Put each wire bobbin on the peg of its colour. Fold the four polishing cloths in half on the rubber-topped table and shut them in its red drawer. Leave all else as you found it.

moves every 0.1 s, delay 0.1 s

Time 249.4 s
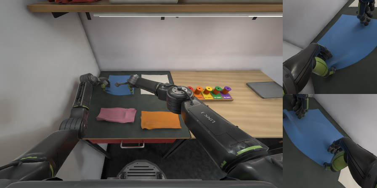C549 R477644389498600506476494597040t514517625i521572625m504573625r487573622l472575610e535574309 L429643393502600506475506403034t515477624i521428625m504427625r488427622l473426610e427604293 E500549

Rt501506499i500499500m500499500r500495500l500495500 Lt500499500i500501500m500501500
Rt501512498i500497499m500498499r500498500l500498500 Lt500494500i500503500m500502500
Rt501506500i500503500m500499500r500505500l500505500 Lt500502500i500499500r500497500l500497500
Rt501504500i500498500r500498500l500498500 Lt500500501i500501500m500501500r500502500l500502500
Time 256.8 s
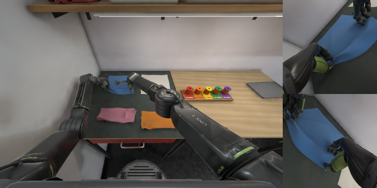C549 R476644391499600503476497597041t514516624i521570625m504575625r487569622l472571609e523574305 L429643393502600506475506403001t517458622i521443625m504441625r487446622l473445609e427604292 E500549

Rt501504499i500501500m500500501
Rt501507499i500499500m500499500r500497500l500497500
Rt501509499i500497500m500498500r500497500l500497500
Rt501507499i500497500
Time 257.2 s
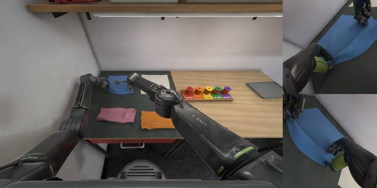C549 R476644391499600503476497597034t515522624i521567625m504573625r488568622l472570609e523574305 L429643393502600506475506403001t517458622i521443625m504441625r487446622l473445609e427604292 E500549

Rt501505500i500499500m500499500
Rr500498500l500498500
Rt500503500
Rt500502500i500501501
R502502499502500500500
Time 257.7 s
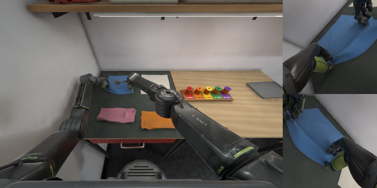C549 R476644391499600503476497597031t515522624i521565624m504571625r488564622l472566609e523574305 L429643393502600506475506403001t517458622i521443625m504441625r487446622l473445609e427604292 E500549

R502502498t500502500
hold
R503502498501500501500r500499500
hold
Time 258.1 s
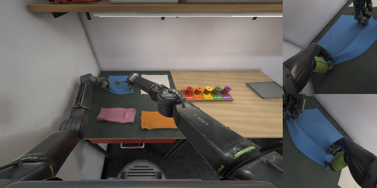C549 R476644391499600504476496597031t514522624i521566625m504571625r488564622l472566609e526575306 L429643392502600506475506403001t517458622i521443625m504441625r487446622l473445609e427604292 E500549

R503503498501500500500
hold
Rt500502500
Ri500501500
Rt500501500i500502500m500499500r500503500l500502500
Rt500503500i500499500m500500501r500500499l501499500
Rt501509499i500495499m500499500
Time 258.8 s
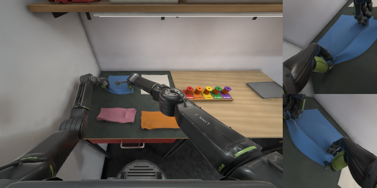C549 R476644391498600505476495597032t515522624i521567625m504571625r488565622l472567609e528575307 L429643393502600506475506403001t517458622i521443625m504441625r487446622l473445609e427604292 E500549

Rt501514497i499492498m500498499
Rt501516497i499492498m500496499r500499500l500499500
hold
Rt501512498r500498501l500499500
